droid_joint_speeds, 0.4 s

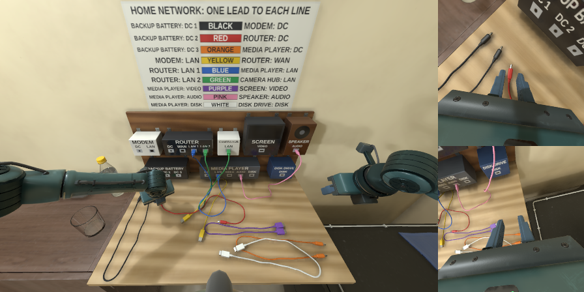R joints 40 84 -42 130 63 -70 48, 424 -343 217, 50 0 -87, 0 -100 0, 30. L joints 81 40 -113 94 50 -67 103, 528 254 43, 38 26 -89, 53 -85 -3, 25. Torso joints 494. Base. Head 0 34. Camera 118 0 590, 83 0 -56, 0 -100 0

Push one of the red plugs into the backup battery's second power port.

[0.00, 0.00, 0.00, 0.00, 0.00, 0.00, 0.00, 0.73, -0.01, -0.04, 0.03, -0.04, 0.02, -0.08, 0.09, 0.77, 0.000, 0.000, 0.000, 0.000, 0.00, 0.00]
